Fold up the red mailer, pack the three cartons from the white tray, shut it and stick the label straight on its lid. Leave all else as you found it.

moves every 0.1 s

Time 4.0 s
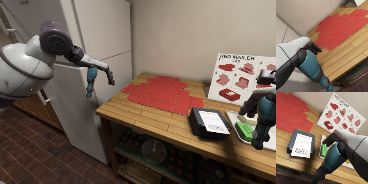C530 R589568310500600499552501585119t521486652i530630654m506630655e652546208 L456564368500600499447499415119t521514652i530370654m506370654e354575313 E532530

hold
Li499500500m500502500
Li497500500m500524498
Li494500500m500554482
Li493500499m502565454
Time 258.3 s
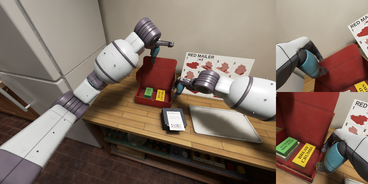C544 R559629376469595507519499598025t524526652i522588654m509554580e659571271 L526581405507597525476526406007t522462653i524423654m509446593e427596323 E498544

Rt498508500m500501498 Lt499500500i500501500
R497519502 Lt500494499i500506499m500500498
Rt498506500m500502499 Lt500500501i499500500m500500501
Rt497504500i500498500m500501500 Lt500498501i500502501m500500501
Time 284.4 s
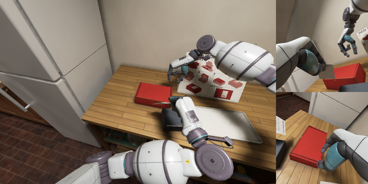C544 R561613389498599484405503533017t521532653i523584655m509555593e642567296 L540599333479561577523579443000t522452653i527438654m509445580e458646277 E498544

L488500551501508498500e475507492
L487499545502515498500e458500503
L488500539502519498500e445494512
L489501535502521498500e441491512
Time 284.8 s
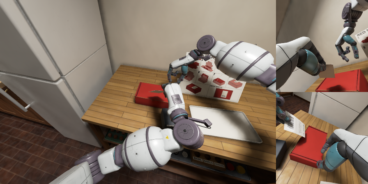C544 R561613389498599484405503533017t521532653i523584655m509555593e642567297 L536599351489560579518579442000t522452653i527438654m509445580e445646278 E498544

L490500531502521498500e441488511
L491500528502521498500t504484494m500499499e440484510
L491499527502521498500
L491500527501522498500
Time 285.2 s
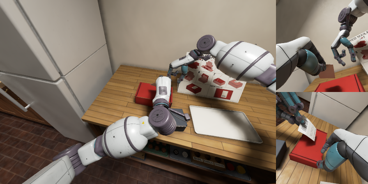C544 R561612389498599484405503533017t521532653i523584655m509555593e642567296 L534599365515558580501581441000t522452652i527438654m509444579e424640283 E498544

L491501527501522498500
L491501528501522498500e446471510
L493501522501517498500e457475509
L495500511500510499500e476485505
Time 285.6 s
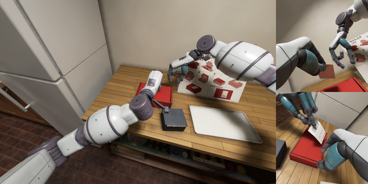C544 R561613389498599484405503533017t521532653i523584655m509555593e642567296 L532599375534557575489582443000t522452652i527438654m509444579e404630287 E498544

Le492496500
hold
hold
hold
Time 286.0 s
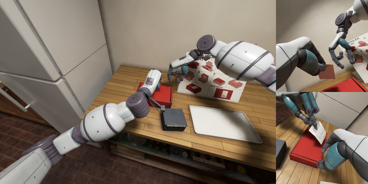C544 R561612389498599484405503533017t521532653i523584655m509555593e642567296 L531599376539557573486581444000t522452652i527438654m509444579e402629287 E498544

hold
L498506502499498494500
L497512504498496488500
L496517505497495485500e515527473
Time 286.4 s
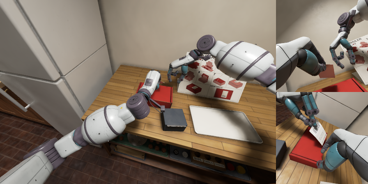C544 R561613389498599484405503533017t521532653i523584655m509555593e642567296 L531601376541555573493581442000t522452652i527438654m509444579e404633283 E498544

L496515505498495484500e516525474
L496515506498495484500t505483494i502515494e518524473
L497516505498496485500
L498510503498497491500
